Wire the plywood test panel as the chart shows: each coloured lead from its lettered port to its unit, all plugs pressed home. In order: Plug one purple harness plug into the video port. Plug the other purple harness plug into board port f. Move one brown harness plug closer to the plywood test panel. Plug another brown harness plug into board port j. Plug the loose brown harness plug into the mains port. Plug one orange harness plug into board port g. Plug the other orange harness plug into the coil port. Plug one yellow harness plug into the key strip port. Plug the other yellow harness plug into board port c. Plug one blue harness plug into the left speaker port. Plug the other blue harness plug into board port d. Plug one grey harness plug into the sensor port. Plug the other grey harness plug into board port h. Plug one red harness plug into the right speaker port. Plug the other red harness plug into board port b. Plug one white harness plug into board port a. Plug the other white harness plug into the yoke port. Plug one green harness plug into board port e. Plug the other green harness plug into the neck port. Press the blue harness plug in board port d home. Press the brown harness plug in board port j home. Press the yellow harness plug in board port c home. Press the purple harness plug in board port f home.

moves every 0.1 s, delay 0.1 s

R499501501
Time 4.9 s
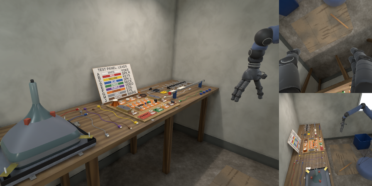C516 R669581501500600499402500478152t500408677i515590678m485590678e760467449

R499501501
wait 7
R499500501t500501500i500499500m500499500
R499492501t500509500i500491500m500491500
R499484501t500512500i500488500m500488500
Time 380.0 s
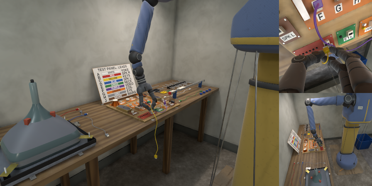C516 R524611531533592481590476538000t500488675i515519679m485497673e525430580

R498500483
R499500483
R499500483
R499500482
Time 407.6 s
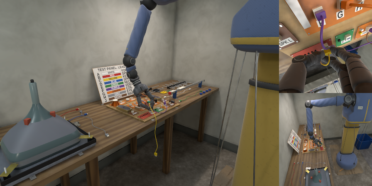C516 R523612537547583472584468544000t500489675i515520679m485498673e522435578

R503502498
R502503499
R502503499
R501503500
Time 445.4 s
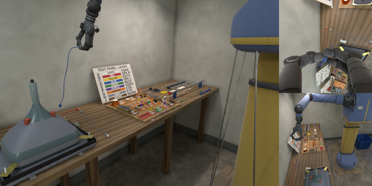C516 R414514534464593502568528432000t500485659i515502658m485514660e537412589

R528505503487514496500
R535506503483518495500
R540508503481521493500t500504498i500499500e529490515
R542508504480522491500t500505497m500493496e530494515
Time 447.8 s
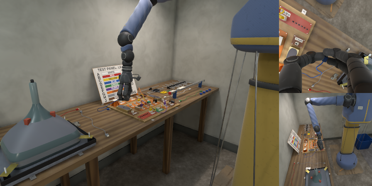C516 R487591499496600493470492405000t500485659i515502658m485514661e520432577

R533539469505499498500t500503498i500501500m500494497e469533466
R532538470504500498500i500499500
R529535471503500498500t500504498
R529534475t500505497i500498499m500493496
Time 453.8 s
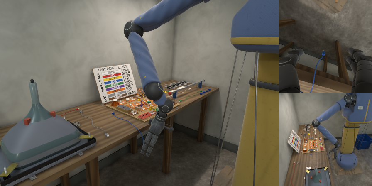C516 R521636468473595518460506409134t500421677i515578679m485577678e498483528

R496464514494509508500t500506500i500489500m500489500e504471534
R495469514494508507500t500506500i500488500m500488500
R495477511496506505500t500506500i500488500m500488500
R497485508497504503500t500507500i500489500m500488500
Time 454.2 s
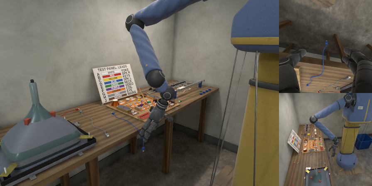C516 R519623473466593515449495414112t500429677i515564678m485563678e500473540

R499493503499502502500t500508500i500488500m500488500
Rt500508500i500488500m500488500
Rt500509500i500488500m500488500
R501500500t500509500i500488500m500488500
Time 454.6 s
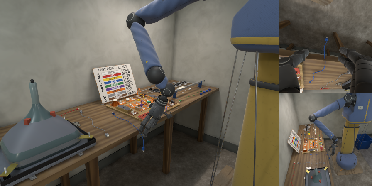C516 R518621474465593514448493415088t500438677i515550678m485549678e500472542

Rt500510500i500488500m500488500
Rt500509500i500488500m500488500
Rt500511500i500488500m500488500
Rt500512500i500489500m500490500
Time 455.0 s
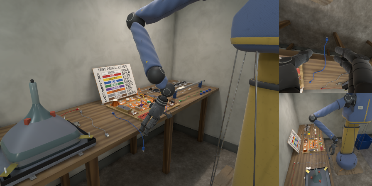C516 R518621474465593514448493415065t500449677i515537678m485537678e500472542

Rt500512500i500495500m500495500
Rt500512500i500496500m500497500
Rt500512500
Rt500502499i500496499m500497499
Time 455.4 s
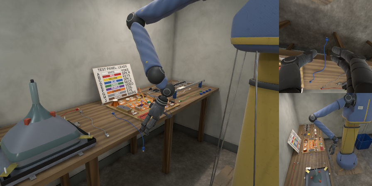C516 R518621474465593514448493415041t500465677i515529678m485529678e500472542

Rt500501500i500500499m500501500
R501503499499502500500t500502500i500501500m500501500
R502508499497505501500
R502516498494509502500t500503500
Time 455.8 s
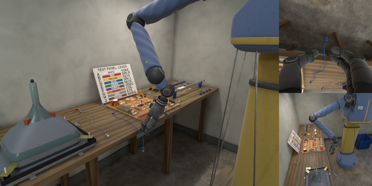C516 R518622474465593514445492417038t500468677i515529678m485529678e501472542

R503524497491513503500
R501531497489516504500e505509502
R499535498488518504500e505512499
R497532499489515503500e505511499
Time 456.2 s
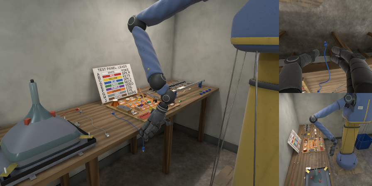C516 R518634473463593509429479433037t500469676i515529678m485529678e503478541

R496526501492510502500
R495517502495505501500
R496511503498502501500
R498505502
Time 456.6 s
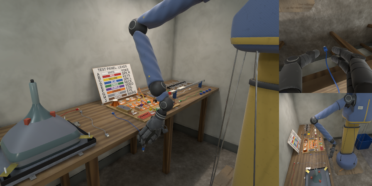C516 R516642473462592507423473442037t500469676i515529678m485529678e504481541

hold
hold
hold
R498504501t500505500i500495500m500496500
R496508502499501499500
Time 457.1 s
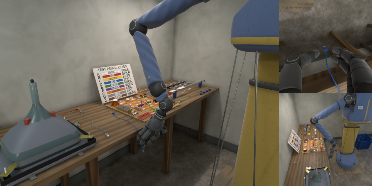C516 R515643473462592506423472442037t500470676i515529678m485529678e504481541

R493512503t500505500i500495500m500496500
R492514504500501499500t500501500i500499500m500499500
R493513504t500505499i500497499m500497499
R497509502t500501500i500499500m500499500
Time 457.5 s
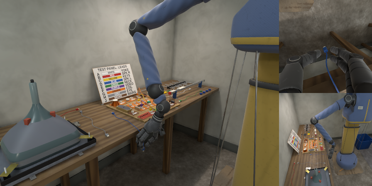C516 R512648475463593506422473443027t500475676i515524678m485525678e504483540

Rt500505498i500496499m500496499
R501501499t500499501i500500501m500499501
Rt500503501i500497501m500498501
Ri500496501m500497501
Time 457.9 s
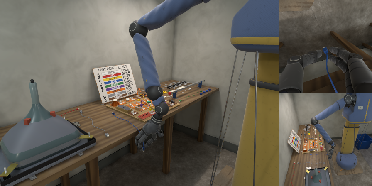C516 R511650475463593506422473443022t500477676i515522678m485523678e505484539

Rt500505500i500495500m500495500
Rt500505500i500494500m500495500
Rt500505500i500494500m500495500
Rt500505500i500494500m500495500
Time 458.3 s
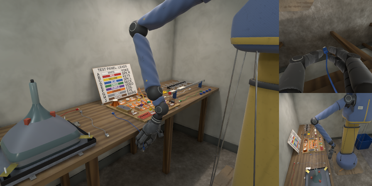C516 R511650475463593506422473443012t500483677i515516679m485518678e505484539

Rt500505500i500494500m500495500
Rt500500499i500499499m500495500
Rm500495500
Rm500494500
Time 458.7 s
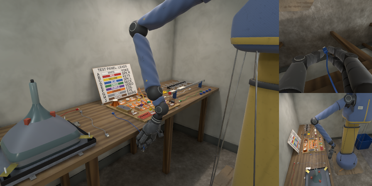C516 R511650475463593506422473443006t500484677i515514679m485512678e505484539

Rt500502499i500497499m500499499
Rt500507498i500494498m500497498
Rt500511496i500491497m500495497
Rt500512496i500490496m500494497
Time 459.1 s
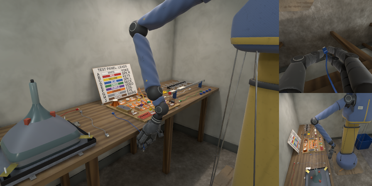C516 R511650475463593506422473443002t500486676i515514678m485508677e505484539

Rt500510496i500489496
Ri500488496
hold
Ri500487495
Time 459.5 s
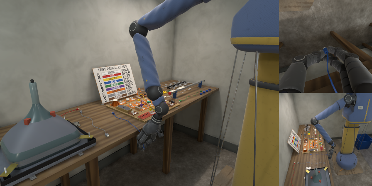C516 R511650475463593506422473443000t500488675i515514679m485504675e505484539

hold
Rt500509496m500498499
R502496499t500510496i500486494e498495501
R503490498e497491503
R504480497500498500500e497485508
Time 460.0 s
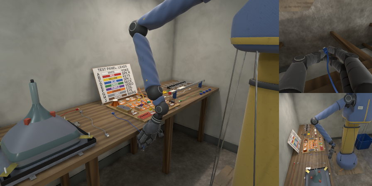C516 R512648475463593506422473443000t500488676i515514678m485503674e504482540

R504470497501496499500e498479513
R504459498503491497500e498469520
R501451499504487495500e498461523
R496447504503483493500e502452531
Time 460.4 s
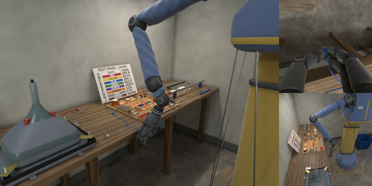C516 R513632474466594505429478434000t500488676i515514678m485503674e503471546

R490445508502481492500e507446537
R486445514500480491500e515442542
R482445517498481490500
R479446520497482490500
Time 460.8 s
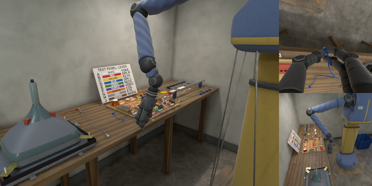C516 R508609479478597497447485416000t500488676i515514678m485503674e509449563

R478446522496483490500
R477447522494483491500
R477447522493483491500
R477447522493483491500
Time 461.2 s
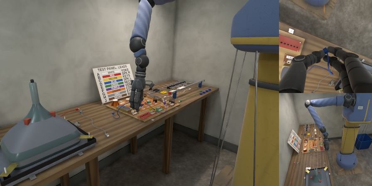C516 R499587487492599485467484407000t500488676i515514678m485503674e524429580

R477447522493483492500
R475448523493483494500
R474450524493483496500e529483519
R473452526494483498500
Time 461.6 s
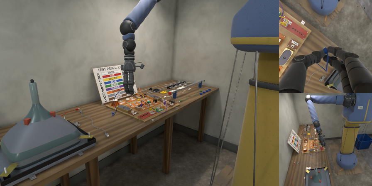C516 R490568495504597476486477404000t500488676i515514678m485503674e534420587

R472453526494483501500
R471455527494483502500
R470455528494483503500
R470455528494483504500i500485494
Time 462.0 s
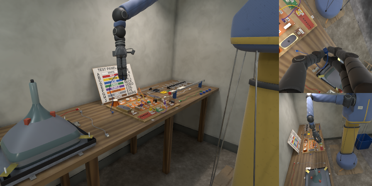C516 R477546508509594469513468406000t500488676i515514678m485503674e546413594

R471455528494483504500e509495504
R471455528494483505500e507497503
R471455527494484505500e502498501
R474459525495486504500
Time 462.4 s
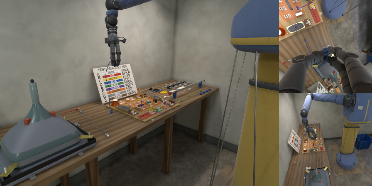C516 R465527519511592463537461416000t500488676i515514678m485503674e550411596

R478466521495488504500
R485476515497491503500
R491484509498494502500
R496492504
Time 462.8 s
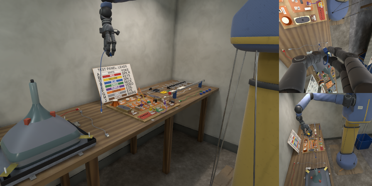C516 R457516526512591459550459424000t500488676i515514678m485503674e549410595

R500498501500499500500
R501500500
hold
hold
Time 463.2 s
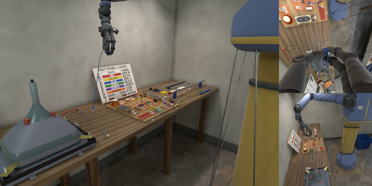C516 R457516526512590459550459424000t500488676i515514678m485503674e549410595

hold
hold
R507500495499499500500t500512495i500482493m500496499
R513500490497497501500t500520490i500476489m500490495
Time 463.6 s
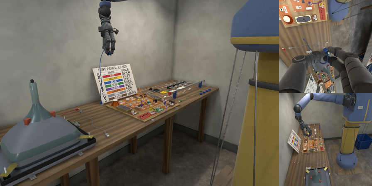C516 R458516526513590459551458424000t500488676i515514678m485502674e549410595

R522501483495496502500t500522488i500474487m500488494
R531501476493494502500t500523488
R539502468491492502500i500473487e517499508
R544502463489491502500t500522489e520502509
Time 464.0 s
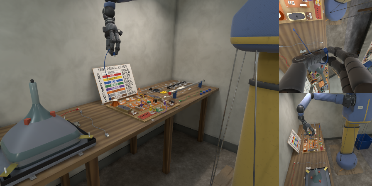C516 R469516516514587452558454433000t500489675i515514678m485499673e555408598

R546502461488491503500e521502508
R547502461488491503500e521501509
R547502460488491504500e519502507
R547503460488491504500e517502506
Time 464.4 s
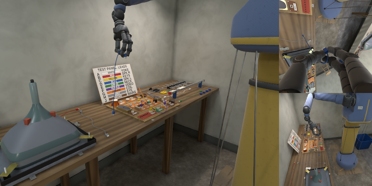C516 R487517499517579442568448449000t500489675i515514678m485499673e564409602

R547503461487491504500e516503505
R547503462487492504500e516504505
R545506464488492505500e513504505
R543512467490492506500e508505503
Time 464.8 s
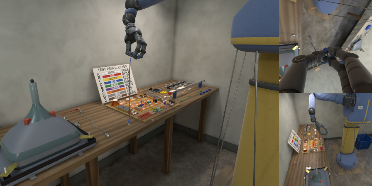C516 R506519483520570432577445466000t500489675i515514678m485499673e570410604

R538522475493491507500
R533533484495491509500
R528544494498490510500
R524552501501490511500e484504496
